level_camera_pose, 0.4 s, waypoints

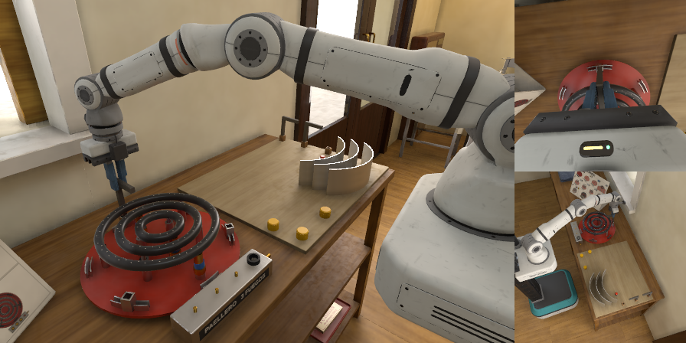R -336 387 688, 0 100 0, 63 0 78, 12. Base. Camera 535, 0 46 89, 100 0 0
R416597422500600500563500578012 B500500500

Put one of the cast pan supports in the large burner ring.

R416599422500600500563500578000
